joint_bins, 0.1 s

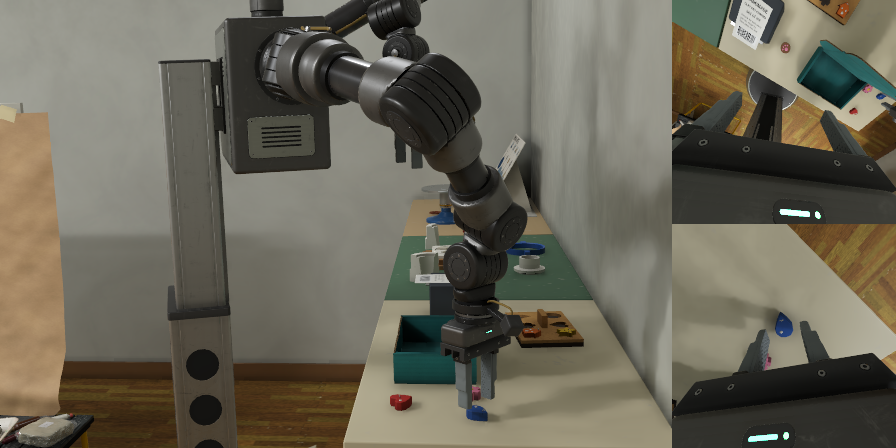R joints 71 75 -123 112 -42 -22 -2, 289 -487 38, 0 0 -100, -86 -52 0, 44. L joints 120 -7 -98 123 -64 18 -137, 315 -30 356, 0 0 -100, 0 -100 0, 110. Torso joints 860. Base. Camera -132 -1664 534, 17 97 -18, 98 -18 -4

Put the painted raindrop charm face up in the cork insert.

126 126 128 126 131 128 127 101 128 128 128 128 128 128 128 255 128 128 128 128
